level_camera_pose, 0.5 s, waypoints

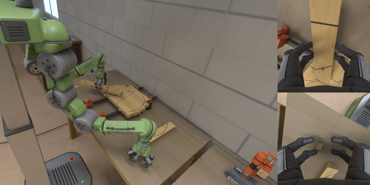R 98 753 518, -1 100 0, -92 0 40, 39, tips 18 -30 132, 18 25 130, -18 27 130, -18 -25 130. L -245 682 1162, 0 100 1, 28 -1 96, 52, tips 18 34 146, 18 -34 146, -18 -34 146, -18 34 146. Base. Camera 807, 7 52 85, 99 -13 0
R525688380499600500408500540039t500500500i500500500m500500500r500500500 L439671540500600501528499596052t500500500i500500500m500500500r500500500 B500500500

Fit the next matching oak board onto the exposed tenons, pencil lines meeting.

R529692381500600500420500560028t500507497i500494498m500492498r500507498 L454671513500600500563500578037t500486497i500521495m500521495r500479495 B501500500
